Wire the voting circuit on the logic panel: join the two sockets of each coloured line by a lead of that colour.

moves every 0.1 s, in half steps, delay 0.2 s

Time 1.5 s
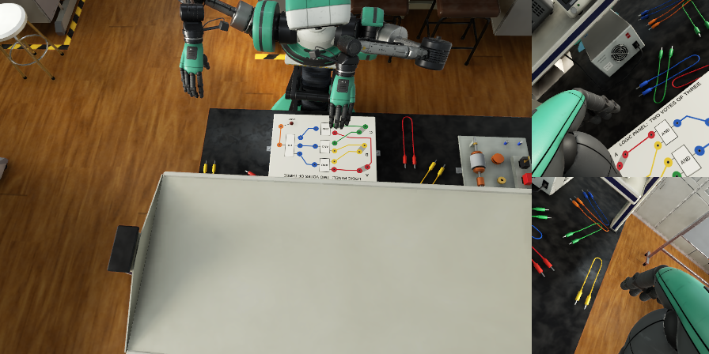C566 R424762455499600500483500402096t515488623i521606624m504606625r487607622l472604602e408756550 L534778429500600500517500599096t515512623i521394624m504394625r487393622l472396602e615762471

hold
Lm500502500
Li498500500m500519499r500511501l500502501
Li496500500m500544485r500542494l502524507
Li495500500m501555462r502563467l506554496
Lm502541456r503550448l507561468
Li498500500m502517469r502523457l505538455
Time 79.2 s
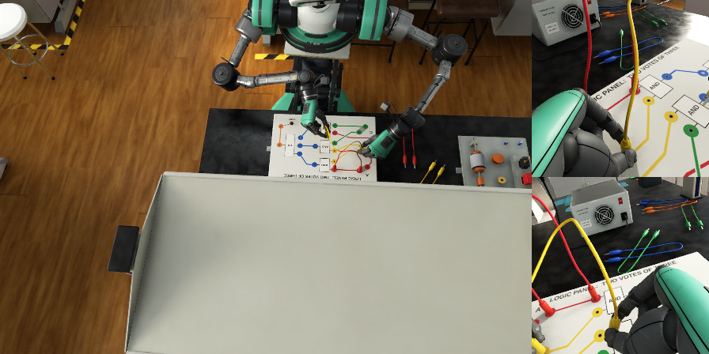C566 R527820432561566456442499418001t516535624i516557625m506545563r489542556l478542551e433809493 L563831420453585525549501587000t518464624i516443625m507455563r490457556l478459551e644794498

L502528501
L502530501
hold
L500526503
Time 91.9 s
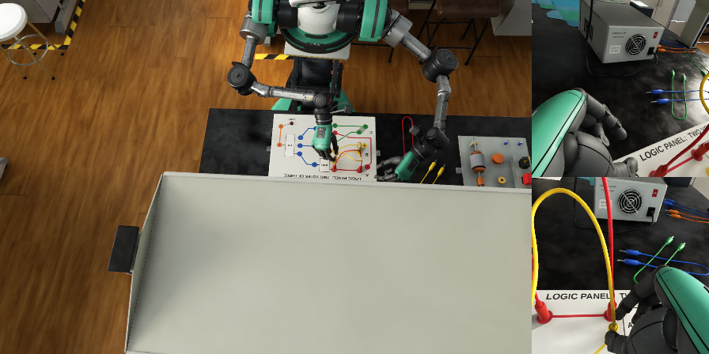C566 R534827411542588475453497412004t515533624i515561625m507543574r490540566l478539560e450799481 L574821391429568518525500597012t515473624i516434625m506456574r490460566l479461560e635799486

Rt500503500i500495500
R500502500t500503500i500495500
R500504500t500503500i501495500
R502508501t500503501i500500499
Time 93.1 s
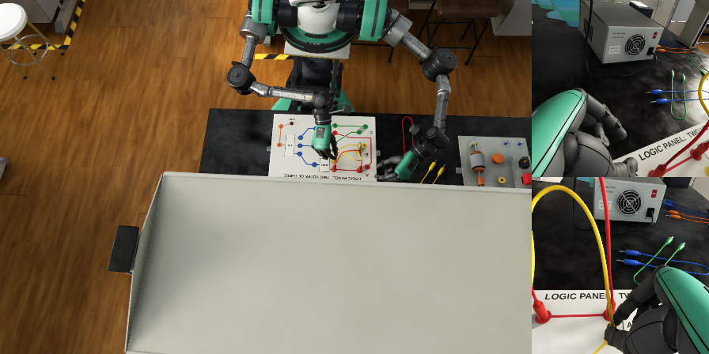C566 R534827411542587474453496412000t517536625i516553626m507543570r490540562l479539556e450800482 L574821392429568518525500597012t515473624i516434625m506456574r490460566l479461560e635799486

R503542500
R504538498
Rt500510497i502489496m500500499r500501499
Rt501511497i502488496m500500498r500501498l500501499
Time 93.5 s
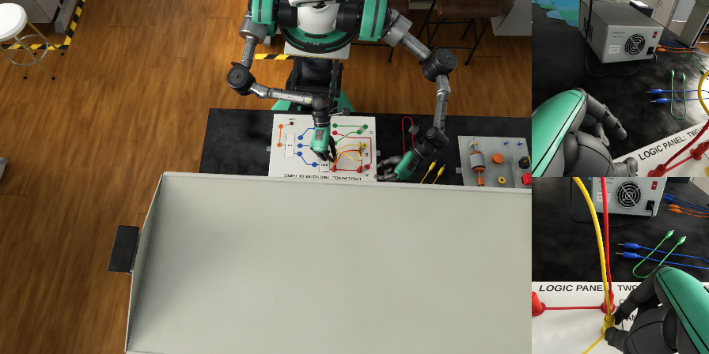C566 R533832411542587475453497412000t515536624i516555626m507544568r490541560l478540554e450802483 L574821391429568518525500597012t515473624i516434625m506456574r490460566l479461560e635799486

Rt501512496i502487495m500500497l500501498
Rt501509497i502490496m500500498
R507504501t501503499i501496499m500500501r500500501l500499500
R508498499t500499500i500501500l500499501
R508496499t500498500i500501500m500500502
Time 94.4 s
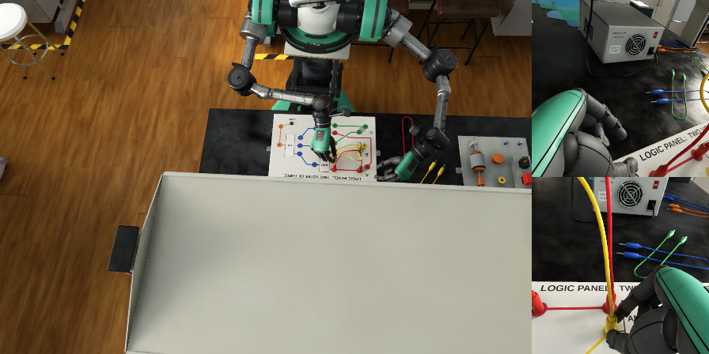C566 R534832411541588476453498412003t514534624i516558626m507544567r490542559l478540553e450802482 L574821391429568518525500597012t515473624i516434625m506456574r490460566l479461560e635799486

R503482500t501509498m500500501r500500501l501500501
Rt500507498i501491497m500500497r500500497
Rt501507498i502491497r500500497
Rt501508497i502490496m500500497r500500497l500500498
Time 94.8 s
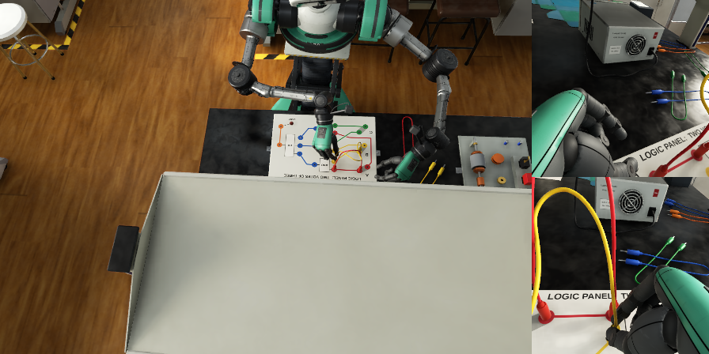C566 R535827410542588475453498412000t515537624i516555626m507543572r490540564l479539558e451799481 L574821391429568518525500597012t515473624i516434625m506456574r490460566l479461560e635799486

R499498502t501510497i502489496m500500497l500500498
R499500502t501511497i501488496m500500497r500500497l500501498
R499502502m500500497r500501497l500501498
R499508502i502488496m500500497l500501498
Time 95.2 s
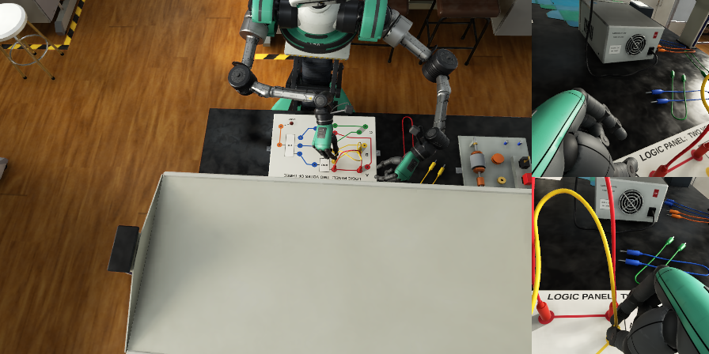C566 R535827410542588475453497412000t515537624i517553625m507543567r490540560l479540554e451799481 L574821391429568518525500597012t515473624i516434625m506456574r490460566l479461560e635799486

R499514502t501512496m500501498l500501498
R499518502i502488495m500501498r499501499
R499522502
R499528502
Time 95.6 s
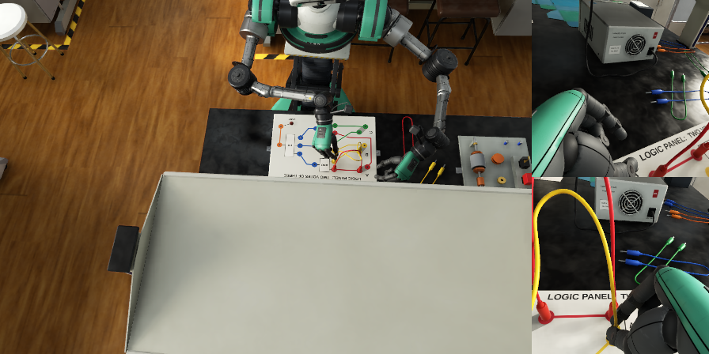C566 R535827410542587475453497412000t515537624i516553626m507544564r490541557l478541552e451800482 L574821391429568518525500597012t515473624i516434625m506456574r490460566l479461560e635799486

R497532500t501512496m500501499r500501499
R497538500
R499542502
R499546502
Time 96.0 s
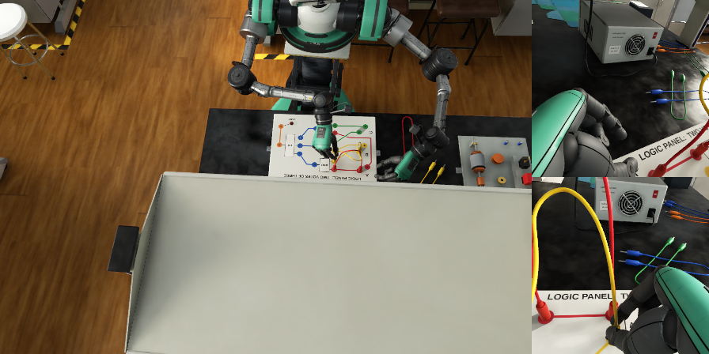C566 R535827410542587474453496412000t516537624i516553625m507545563r490542556l478542551e451800482 L574821392429568518525500597012t515473624i516434625m506456574r490460566l479461560e635799486

R500542503t500510497i502489497
R500544503t499507498i501492498m500499502r500500501l500500501
hold
Rm500499503r500499502l501499502
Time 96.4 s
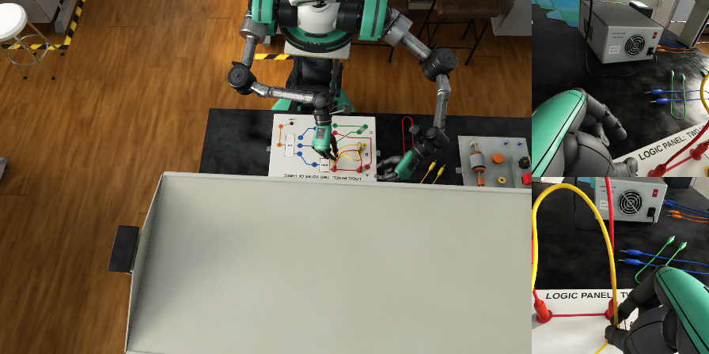C566 R534829410543586473453496412000t517538624i517553626m507545562r490543556l478542551e450801482 L574821392429568518525500597012t515473624i516434625m506456574r490460566l479461560e635799486

hold
R500540503
R502520501
R500504500m500500501r500500501l500500501e504490495
R500500500t498503499i500496498m500500503r500500502l500500502
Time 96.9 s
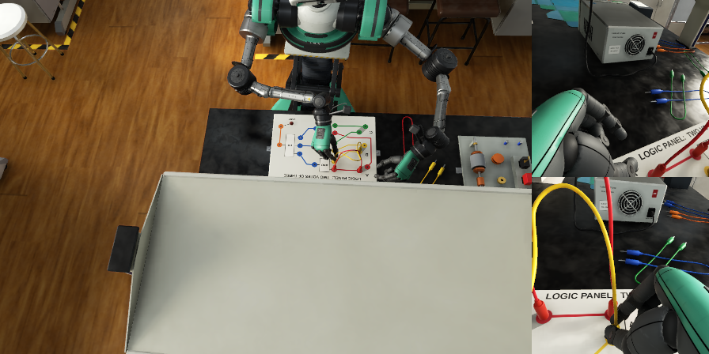C566 R534829410543586473453496412000t517537624i517554626m507544566r490542558l479541553e450801482 L574821392429568518525500597012t515473624i516434625m506456574r490460566l479461560e635799486

Rt499496500i500505500m500500506r500499504l501499504
Rt499492500i499511500m499500506r500500504l500500503
Rt499491500i499512499m499500505r500500504l500500503
Ri499510499r500500502l500500502
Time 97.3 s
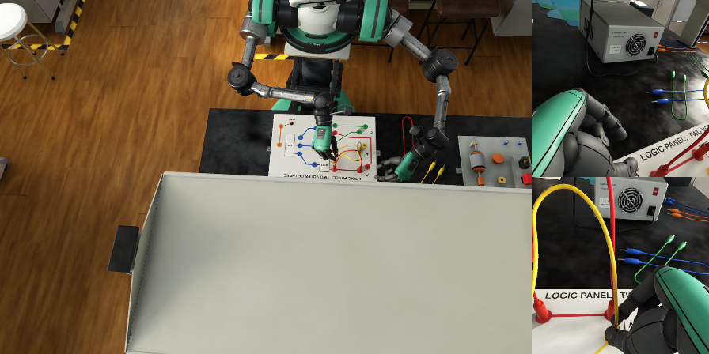C566 R534828410542587475453497412000t516536624i516555626m507544569r490541561l479540555e450800482 L574821391429568518525500597012t515473624i516434625m506456574r490460566l479461560e635799486

Ri499504500r500500502
hold
Rr500499501l500499501 L502500501
R498496503i500499500r500499501 L510502497503494492500
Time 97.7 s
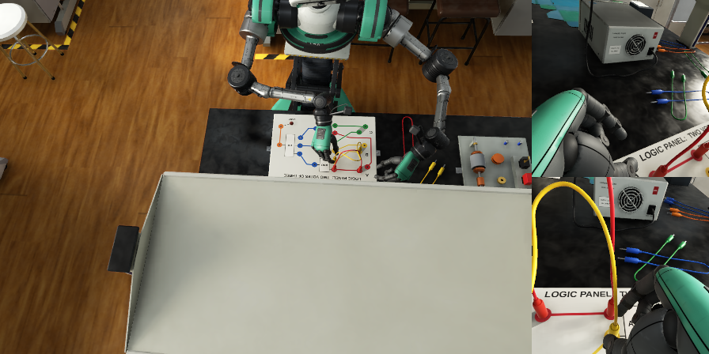C566 R534828410542588475453497412013t515528624i515567625m506544574r490541565l478540559e450800482 L574821391429568518525500597012t515473624i516434625m506456574r490460566l479461560e635799486

R492494504t500501500 L518504494506488482500
R487490507 L526506490511484470500
R484488510 L533510488514480460500
R480484512 L538512484515478456500
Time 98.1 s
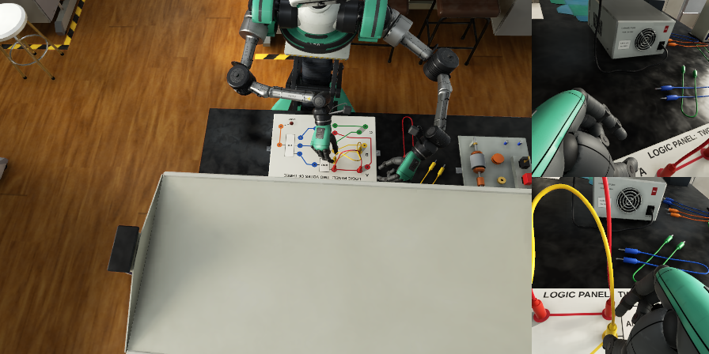C566 R533828411542588475453497412013t515528624i515566625m506544574r490540566l478539559e450800482 L577822390434573517520495598012t515473624i516434625m506456574r490460566l479461560e635798486

R479484514500498500500t500497500i500503500 L541512484513476457500t500499500i500501500
R478486518501496498500t500495500i500504500 L542512485513476457500t500497500i500504499
R480492522501492498500 L544512486515476456500t500499500i500501500
R481496528501488498500 L544512486516476457500t500498500i500503500
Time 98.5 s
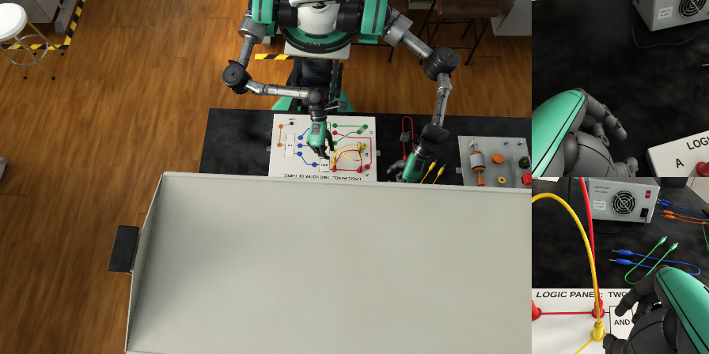C566 R529824414542587476454497411014t515527624i515568625m506544574r490540566l478539559e446799483 L586825387456588516499482598012t515472624i516435625m506456574r490460566l479461560e634793483

R481498531500486497500 L546512487516476457500t500494499i500506499m500500498r500500498l500499498
R480498535500484497500 L549514490515478456500t499500500i499499500m500500501r500500501l500499500
R480498538500480497500e452498526 L552514492515478456500m500500501r500500501
R479498540501480498500 L554514496515478456500
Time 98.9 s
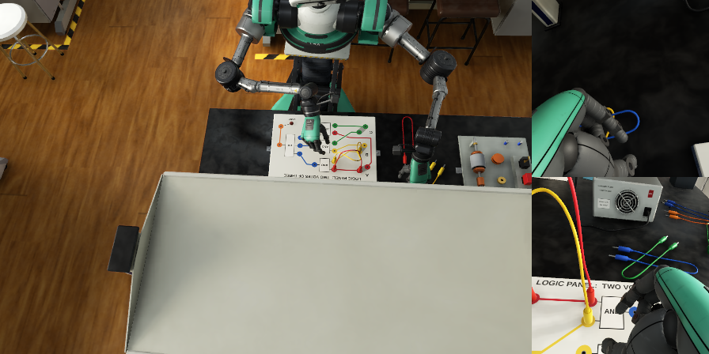C566 R525824420545587479461498408019t515523624i515570626m506544574r490540566l478539559e438800487 L597828384481596521475475594005t515468624i516440625m506456573r490460565l478461559e628790477

R476498540501480498500 L554512502515476456500
R478498541500478497500 L557510509513476457500e473486479
R478500541500478497500 L558510517515476458500t500501500
R478498541501480496500 L561510525516478457500
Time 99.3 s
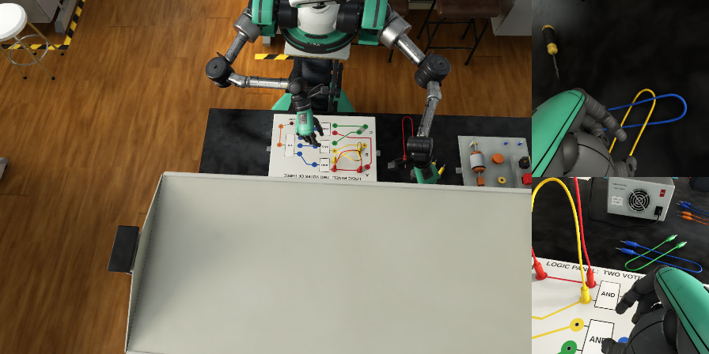C566 R521823428549586486475499403019t515523624i515570626m506544574r490540566l478539559e429800492 L610830384507595530452477584010t515471624i515436625m506456575r490460566l478460559e622788471

R479500537501482496500 L562510531516478457500
R481500531501484498500 L566508536516476457500
R485500529501486498500 L565506541515476458500
R487498526501488498500 L562506541515478458500
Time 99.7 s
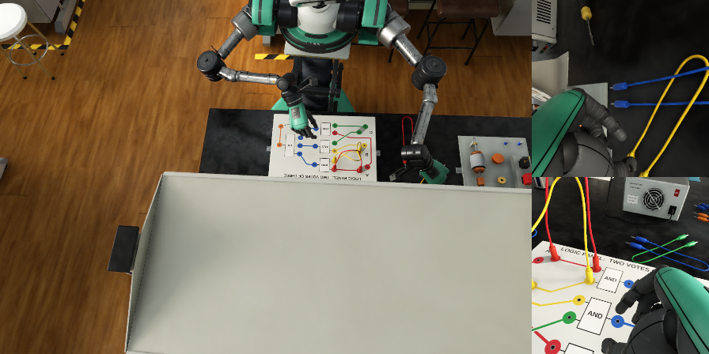C566 R517823437552585493489499401019t515523624i515570626m506544574r490540566l478539559e420800500 L623832390528586543432486572010t515471624i515436625m506456575r490460566l478460559e618786469

R490498520501490498500 L557510540514480463500
R492498514500492500500 L537524527510486475500
R494500511500494500500 L519536512504494488500
L506528502
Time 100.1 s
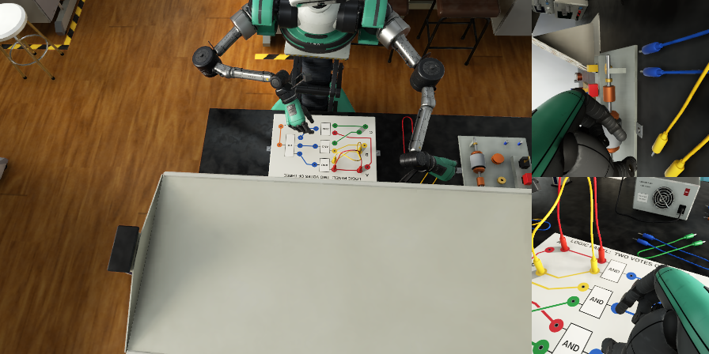C566 R514823442553585498497500400019t515523624i515570626m506544574r490540566l478539559e415799505 L636833399542571556420500560010t515471624i515436625m506456575r490460566l478460559e617788468

hold
L499500502500500500500
hold
hold
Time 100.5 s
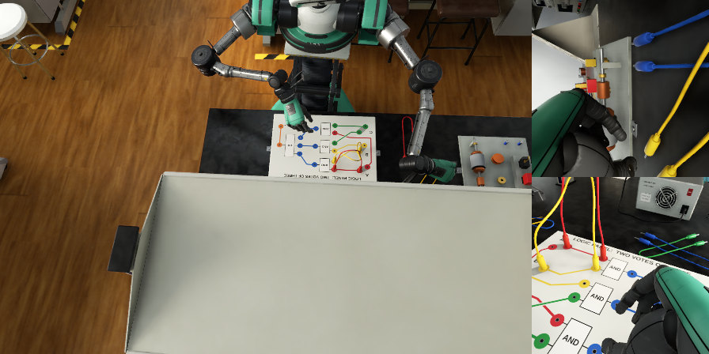C566 R514823443553585499499499400019t515523624i515570626m506544574r490540566l478539559e414799507 L638838400543569558419502559010t515471624i515436625m506456575r490460566l478460559e616790468

L496506499
L494512498
L493520499500500503500
L494522501
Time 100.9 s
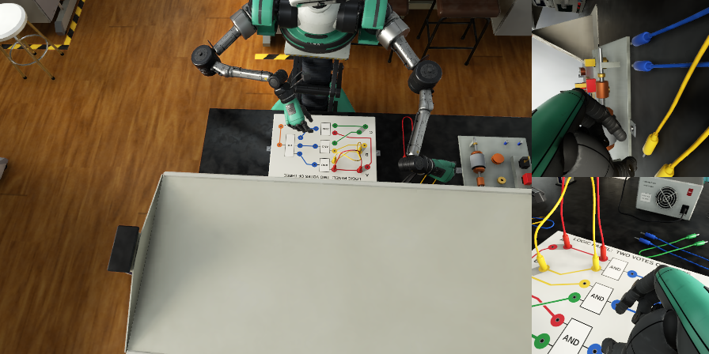C566 R514823443553585499499499400019t515523624i515570626m506544574r490540566l478539559e414799507 L637838400543569558419501559010t515471624i515436625m506456575r490460566l478460559e616791468

L497524500
L500524500
L500520500
L500516500
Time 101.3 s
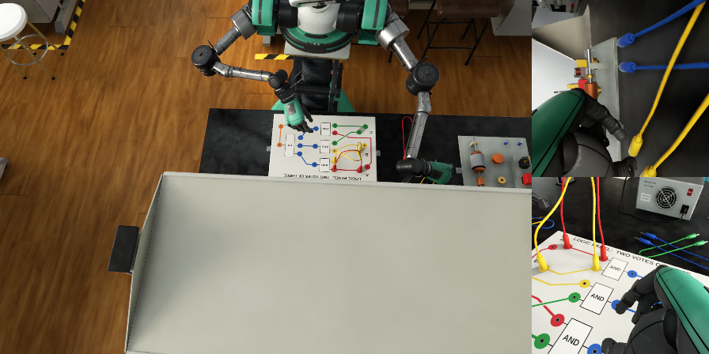C566 R514823443553585499499499400019t515523624i515570626m506544574r490540566l478539559e414799507 L636843400542569558419500559010t515471624i515436625m506456575r490460566l478460559e614793467

L500510500
hold
hold
Lt501496500i501505500
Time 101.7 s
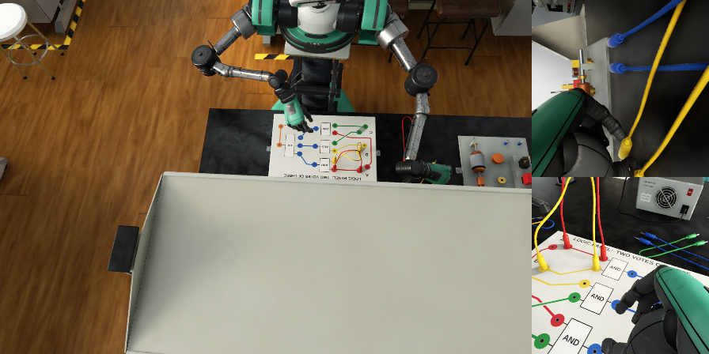C566 R514823443553585499499499400019t515523624i515570626m506544574r490540566l478539559e414799507 L636846400542570558419501559010t514471624i515436625m506456575r490460566l478460559e613794467

hold
Li501505500
Lt500497501i501507500
Lt500497501
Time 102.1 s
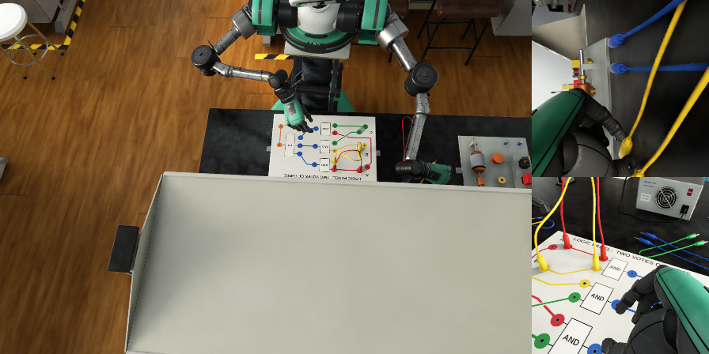C566 R514823443553585499499499400019t515523624i515570626m506544574r490540566l478539559e414799507 L636846400543570558419501559007t515468624i515437626m506456574r490460566l478460559e613794467

Lt500496500i501508499
L499502502t500494500i501510499
Lt500498499i501506498
Lt501494498i502510497m500500499r500500499
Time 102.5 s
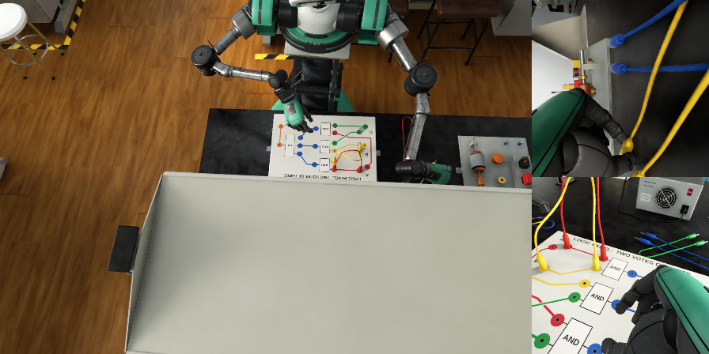C566 R514823443553585499499499400019t515523624i515570626m506544574r490540566l478539559e414799507 L636846399543570558419501559002t515466625i515440627m506456574r490460566l478460559e613794467

Lt502489496i503514495m500500497r500500497l500500498
Lt502485495i503516494l501500497
Lm500500497r500500497
Li502517494m500500497r500500497l501499498
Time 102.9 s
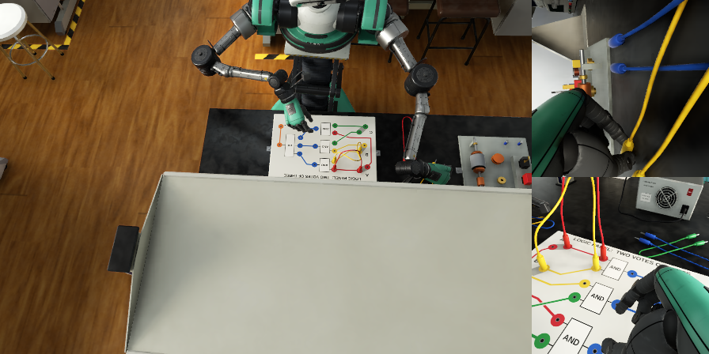C566 R514823443553585499499499400019t515523624i515570626m506544574r490540566l478539559e414799507 L636846400543570558419501559000t515464624i516442627m506456573r490460564l478460558e613794467

Lm500500497r500500497l501500498
Li503516494m500500497r500500497l500500498
L500500500
L500498500m500500497r500499497l500500498
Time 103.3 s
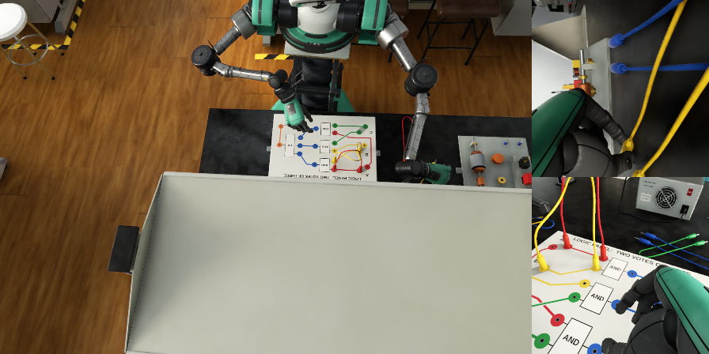C566 R514823443553585499499499400019t515523624i515570626m506544574r490540566l478539559e414799507 L636846400543570558419501559000t515464624i516442626m506456569r490460561l479460555e613794467

hold
Lt501488496i502513495m500500497r500499498l500499498
Lt501492498i501509497m500500497r500499498l500499498
Lt501494498i501508497m500499498r500499499l500499499
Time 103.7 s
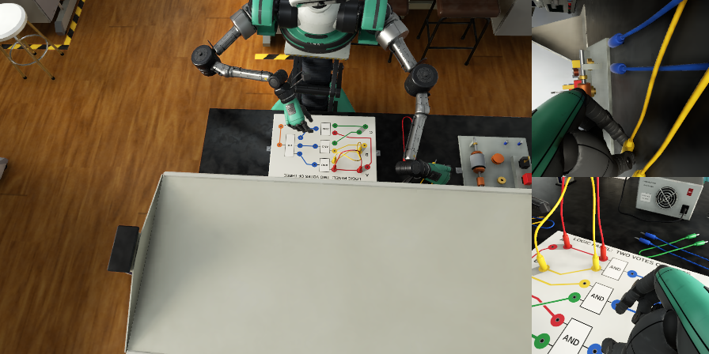C566 R514823443553585499499499400019t515523624i515570626m506544574r490540566l478539559e414799507 L636846399543570558419500559000t515464624i516443626m507456566r490459558l479460553e613794467

Lt501493498i501508498m500499500
Lm500500502r500499501l500500501
hold
hold
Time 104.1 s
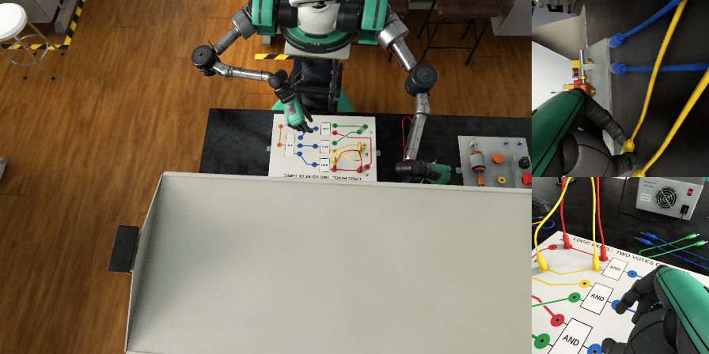C566 R514823443553585499499499400019t515523624i515570626m506544574r490540566l478539559e414799507 L636846399542570558419500559002t515465625i516442626m507455564r490458557l478459552e613794467

L500486500t501488497i502511496e502488497
L502472501t501487496i502512496m500500499r499500499l501500499
L500458503499500502500m500500498
L500450503498502506500i502512496r500499498l500499499
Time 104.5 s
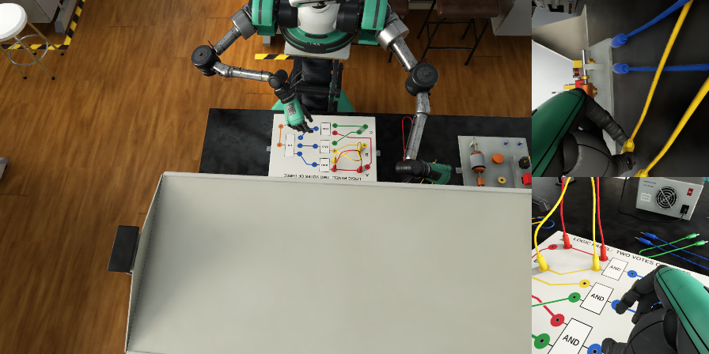C566 R514823443553585499499500400019t515523624i515570626m506544574r490540566l478539559e414799507 L636844399542570558419500559001t515465625i516443626m507456566r490458558l478459553e614793467

L502434504494506513500m500500498
L503420505490510520500r500499499
L505404507485512526500t502487496i502514495
L505392509484514530500
